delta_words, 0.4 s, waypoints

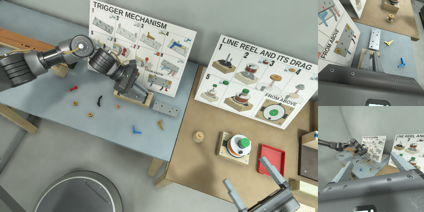R 275 537 64, -47 7 88, 88 -3 47, 110. L 8 770 405, 74 63 -24, -31 0 -95, 10. Base. Camera 843, 8 91 41, 100 -9 0

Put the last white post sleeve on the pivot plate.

R right 0 L right 1 down 11 close 10 B500500500
